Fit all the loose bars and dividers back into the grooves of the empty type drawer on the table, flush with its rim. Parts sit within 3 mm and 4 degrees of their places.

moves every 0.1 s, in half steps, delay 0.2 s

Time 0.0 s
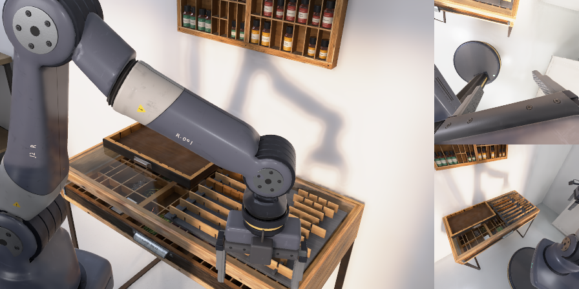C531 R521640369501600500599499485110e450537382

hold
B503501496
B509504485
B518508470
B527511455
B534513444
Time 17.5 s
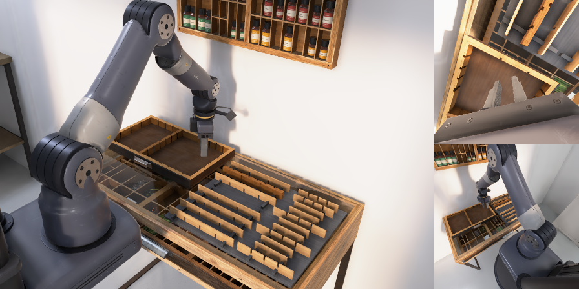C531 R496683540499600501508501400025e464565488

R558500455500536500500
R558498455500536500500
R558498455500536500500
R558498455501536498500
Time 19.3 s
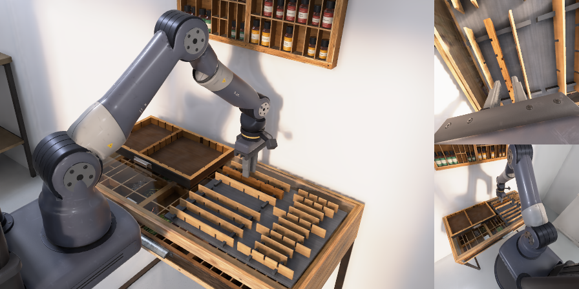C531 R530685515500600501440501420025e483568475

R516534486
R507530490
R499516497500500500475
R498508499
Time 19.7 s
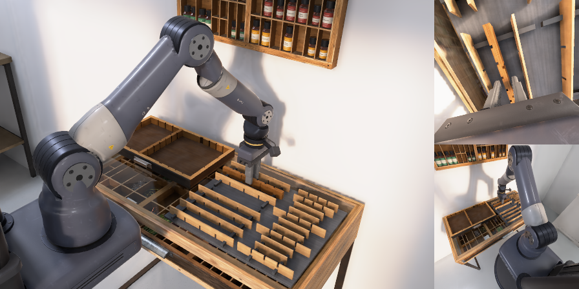C531 R533690512500600501440501420025e485571475

hold
hold
hold
hold
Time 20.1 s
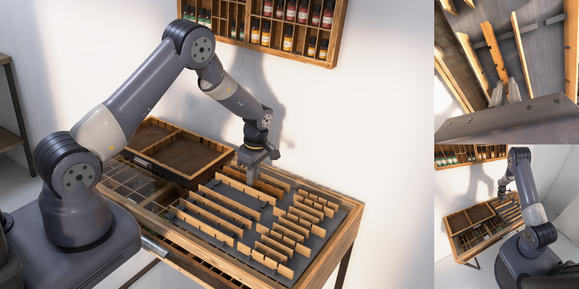C531 R533692512500600501440501420011e486573476

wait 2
R499488497
R499470497
R497456501500498500500
R491454504500494500500
R484464510500488500500
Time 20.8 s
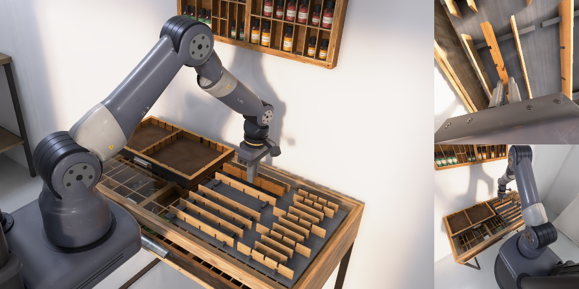C531 R533688512500600501440501420011e485571475

R477484515500482500500
R466496523500474500500
R459500529500468500500
R455498531500466500500
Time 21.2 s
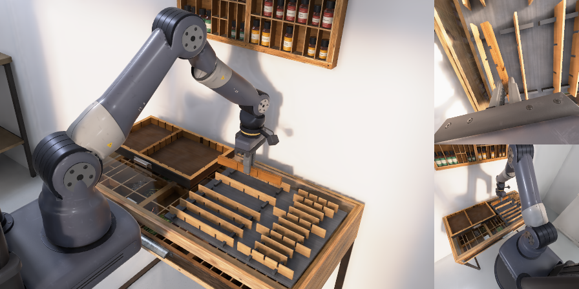C531 R529682515500600501449501414011e482567475

R453498530500464500500
R453498532500464500500
R455498531502464501500
R453498530501464503500
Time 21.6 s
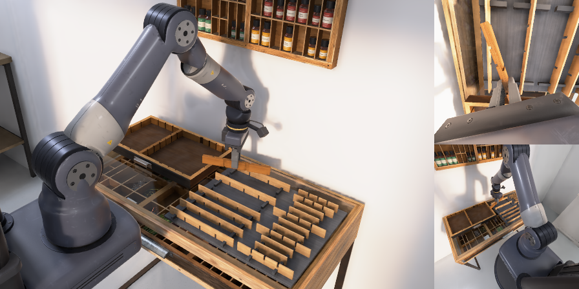C531 R519683523500600501474501403011e477565479

R453498530499464502500
R453498532500462500500
R453498530500464500500
R453498532500464500500
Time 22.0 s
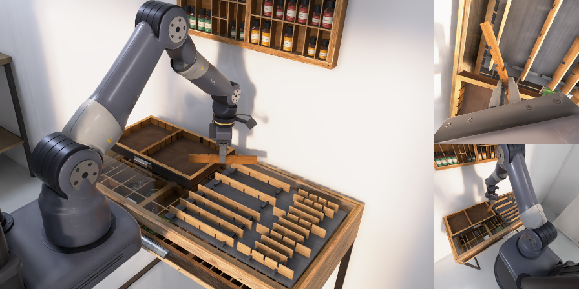C531 R508682530499600500502500400011e471565483

R455500531500464500500
R455500531502464501500
R453498530502464501500
R453498532500464500500
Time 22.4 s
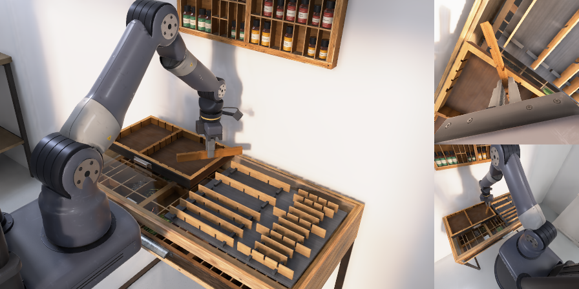C531 R498683537500600500529500404011e466565487

R455498531500464500500
R455498531500464500500
R453498530502464501500
R456500529502466501500
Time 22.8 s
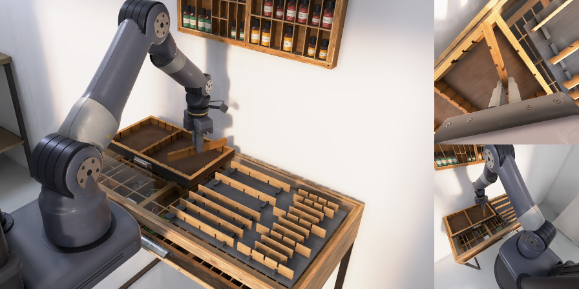C531 R488683545500600500555500416011e460565491

R462502526500472500500
R470504521500476500500
R478508513500482500500
R484508510500486500500
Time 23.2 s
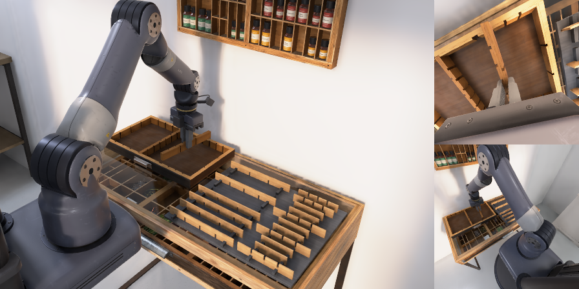C531 R479683551500600500573500432011e455567494

R488506505502490501500
R492502503
hold
R501498498500500500500
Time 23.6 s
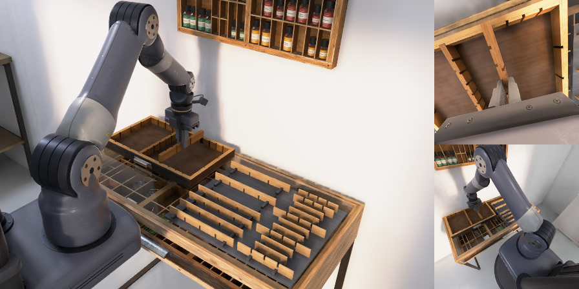C531 R476685554499600500580501439011e453568497

hold
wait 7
R501502498
R501508498
R501512498
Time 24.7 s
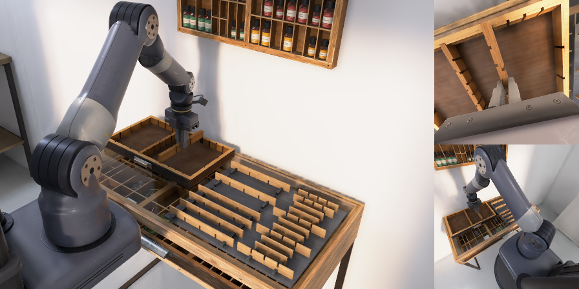C531 R476685554499600500580501439011e453569497

R501508498
R499504497
hold
hold
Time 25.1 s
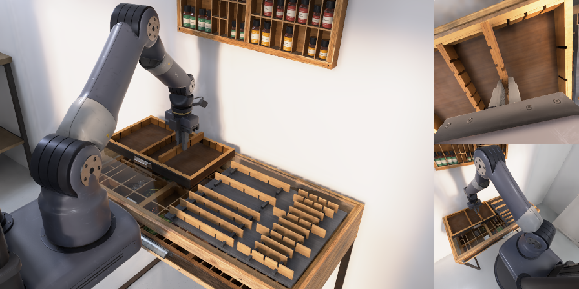C531 R476687554499600500580501439011e454570497

hold
R499508497
R499516497
R499522497
R499528497
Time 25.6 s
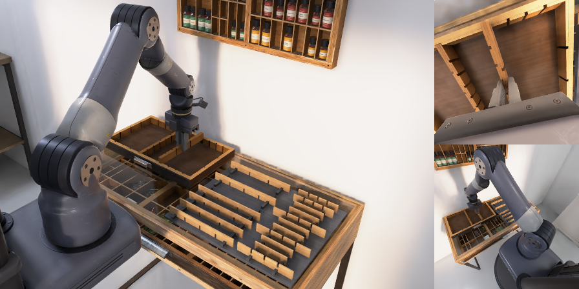C531 R476688554500600501580501439011e454570498

R499528497
R499522497
R499514497
hold
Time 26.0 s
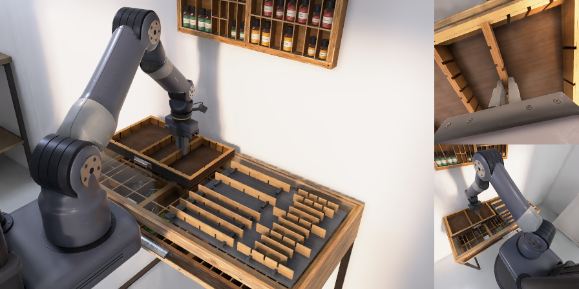C531 R476692554500600501580501439011e454572499

hold
R499508497500500500514
R499506497
hold
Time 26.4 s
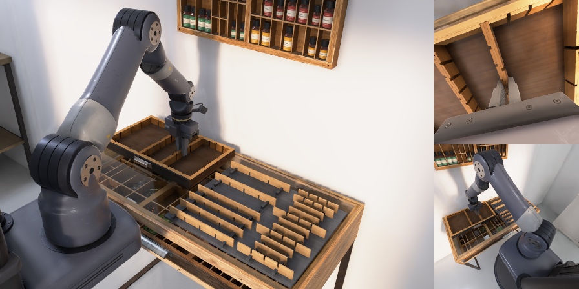C531 R476693554500600500580501440012e455573500

hold
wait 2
R501496498
hold
R501492498
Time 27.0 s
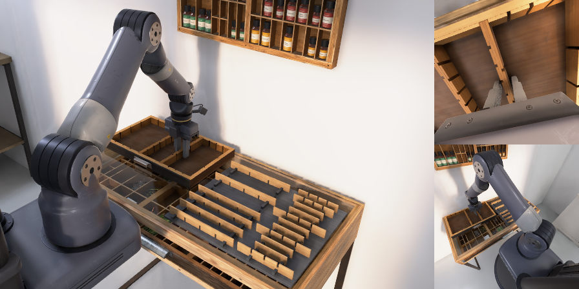C531 R476694554500600500580501440025e455574500

R501472498
R500454496500500500492
R504452487500496500500
R511464474500492500500
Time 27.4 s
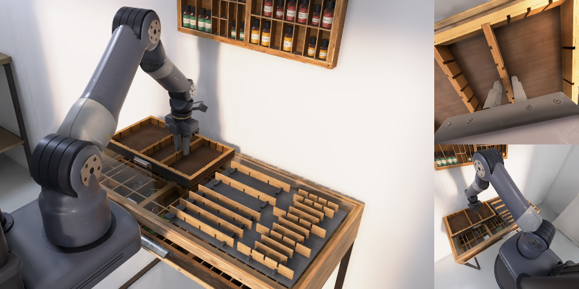C531 R476690554500600500580501440025e454572499

R521480457500484500500
R528492440500478500500
R538498420499472502500
R544498408500466500500
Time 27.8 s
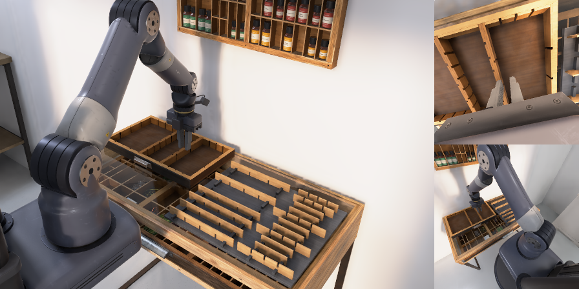C531 R479684547500600500585500447017e455565494

R547498398500462500500
R546498400500464500500
R547498403500464500500
R546498400498462499500
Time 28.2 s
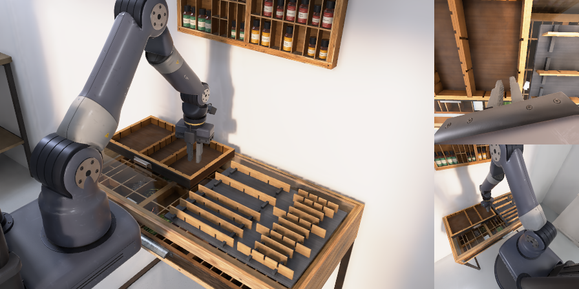C531 R489683527499600500596501470017e460559484

R545498402498464499500
R547498401500464500500
R547500401500464500500
R547500401500462500500
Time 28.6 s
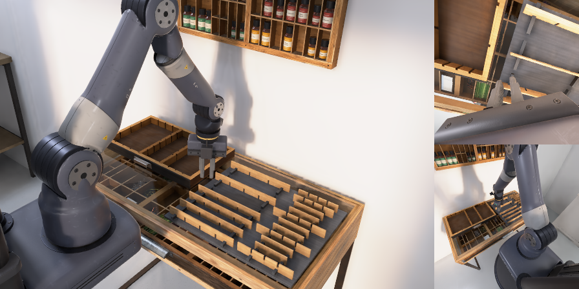C531 R499683505499600500600501498017e467554473

R547498403500462500500
R546498400498464499500
R545498402498464499500
R547498403500462500500
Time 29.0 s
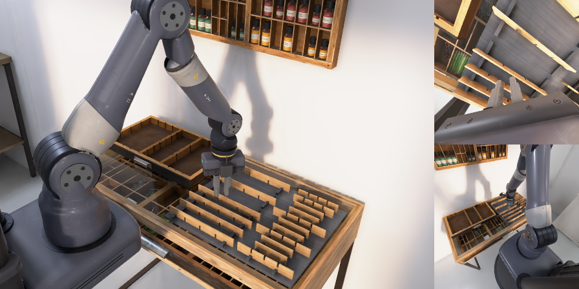C531 R510683483499600501597501526017e474552461

R547500403500464500500
R547500403498464499500
R547500403499462497500
R545500406500464500500
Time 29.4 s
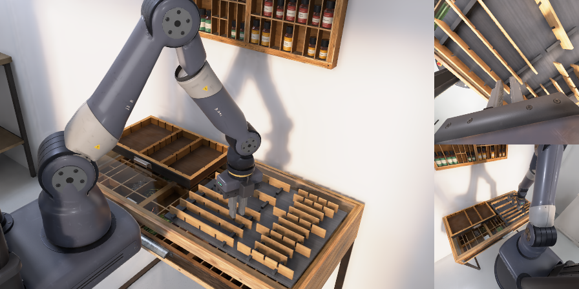C531 R520683461499600500586501551017e480552449

R540500415500468500500
R537502427498472499500
R528504440498478499500
R520506456500482500500
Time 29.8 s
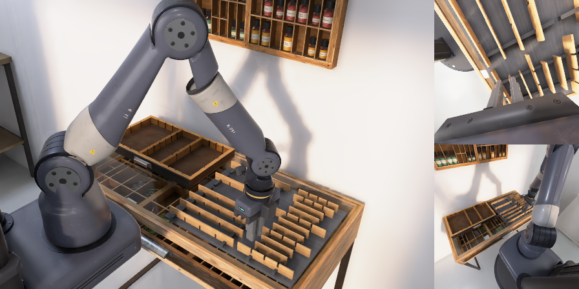C531 R530683441500600500570500571017e485553437

R514504471500488500500
R509502482498494499500
hold
R499500497
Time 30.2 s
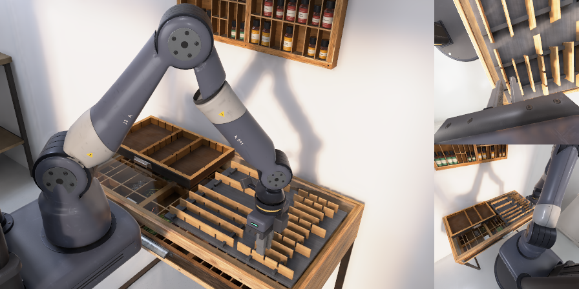C531 R534685433499600500561500579017e488556431

hold
hold
hold
R500510500
R502530496
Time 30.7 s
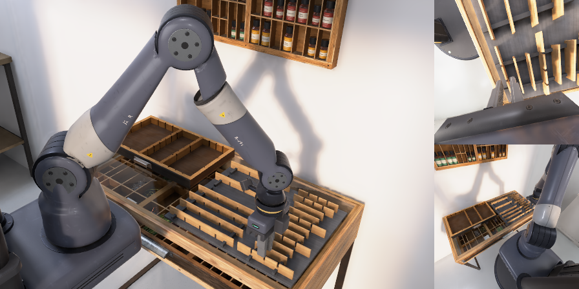C531 R534685432500600499561501580017e488556431

R500536496
R499528497
R498518499501500498483
R500508500
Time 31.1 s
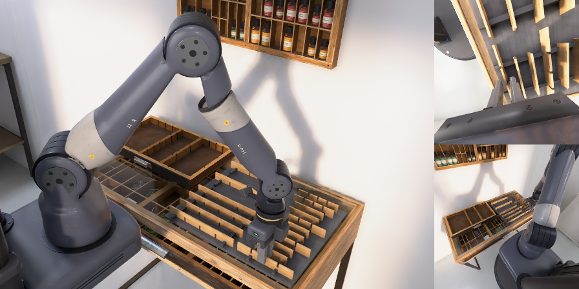C531 R534691431500600499561501580017e491559431

hold
hold
hold
hold
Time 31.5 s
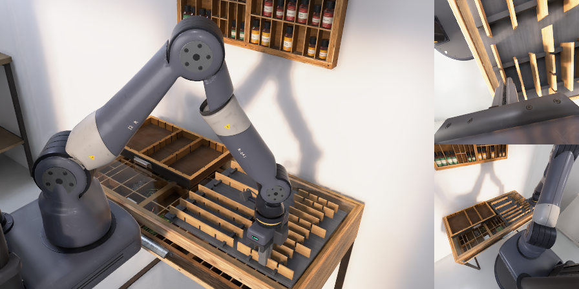C531 R535692431500600500561500580004e493561430

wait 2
R497490501
R498470499
R496458504
R488454514
R479466530
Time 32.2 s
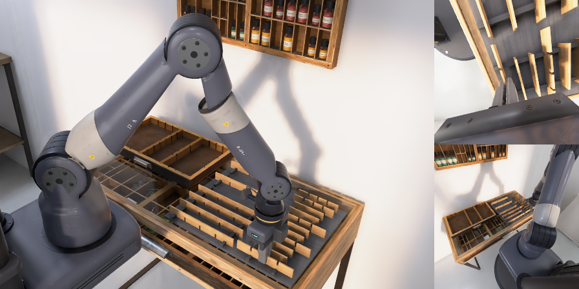C531 R534690431500600500561500580003e491559430

R466484546
R453496562
R444498577
R436498587
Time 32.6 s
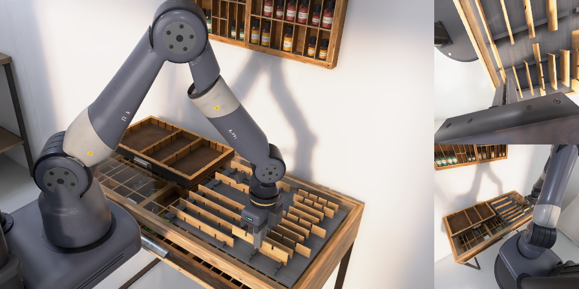C531 R530683438501600500561500579003e485553434

R434500588
R434500588
R436498589
R434498588
